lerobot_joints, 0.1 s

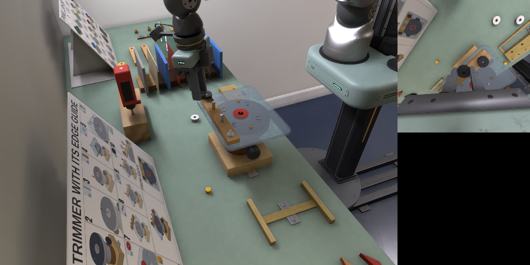R joints -21 44 -12 65 14 76 51, 639 186 207, -9 8 -99, -67 -75 0, 25. Torso joints 526. Base. Camera 837 805 641, -22 -72 -66, -94 33 -5
{"j1.pos": -21.4, "j2.pos": 43.8, "j3.pos": -11.7, "j4.pos": 65.0, "j5.pos": 14.2, "j6.pos": 76.2, "j7.pos": 50.6, "grip.pos": 23, "t1.pos": 525.9, "forward.pos": 0.0, "left.pos": 0.0, "turn_left.pos": 0.0}

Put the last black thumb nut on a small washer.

{"j1.pos": -24.2, "j2.pos": 45.0, "j3.pos": -9.4, "j4.pos": 62.0, "j5.pos": 12.7, "j6.pos": 78.6, "j7.pos": 47.4, "grip.pos": 0, "t1.pos": 525.9, "forward.pos": 0.2, "left.pos": 0.0, "turn_left.pos": 0.0}
